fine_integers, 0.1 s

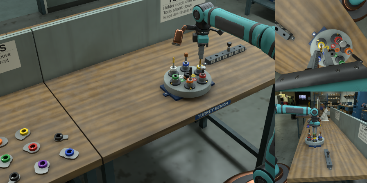R 601 34 160, 0 0 -100, -87 50 0, 21. Base. Camera -675 1038 1102, 72 -37 -59, -47 -88 -3
60095,3395,16019,-15734,27164,-39,2060,0,0,0

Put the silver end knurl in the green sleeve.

61315,588,19221,-15736,27174,-32,3660,-11,-18,1
